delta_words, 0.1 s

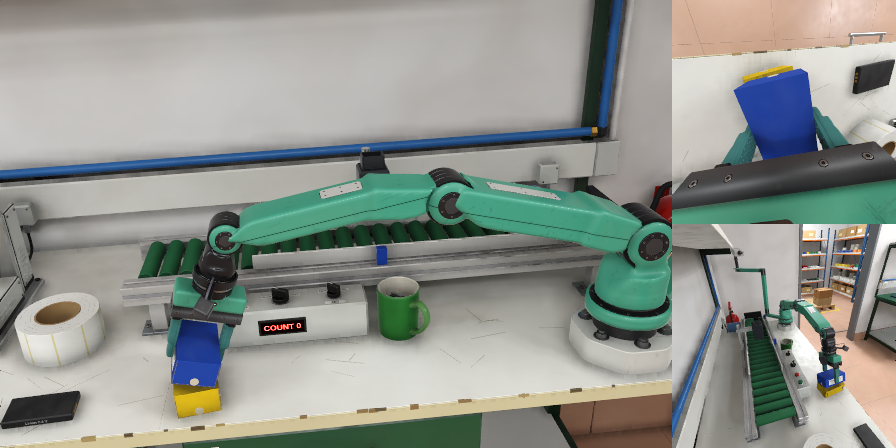R -260 614 870, -34 94 -4, -92 -34 -22, 69. Camera 697, -2 42 91, 100 5 0

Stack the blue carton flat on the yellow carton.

R down 2 tipaway 0 close 2
